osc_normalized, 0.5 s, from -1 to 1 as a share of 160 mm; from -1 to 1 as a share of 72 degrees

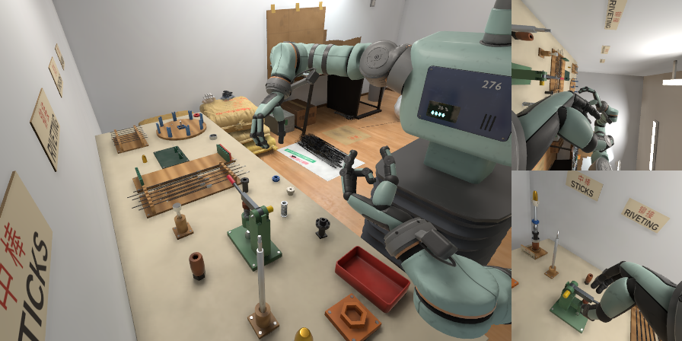R 442 -249 290, 3 34 -94, 100 -9 0, 30, tips 13 18 104, 18 60 105, 4 61 105. L 463 8 371, -53 -49 70, -31 87 38, 21, tips 13 -15 104, 13 -61 105, 5 -36 62. Camera 806 206 578, -48 -70 -53, -81 58 -4

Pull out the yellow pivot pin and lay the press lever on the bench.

[0.088, -0.009, -0.101, 0.000, 0.000, 0.000, 0.23, 0.000, 0.000, 0.000, 0.000, 0.000, 0.000, 0.000, 0.000, 0.000, -0.043, -0.116, 0.055, -0.109, 0.303, -0.335, 0.53, 0.000, 0.000, 0.000, 0.000, 0.000, 0.000, 0.000, 0.000, 0.000]
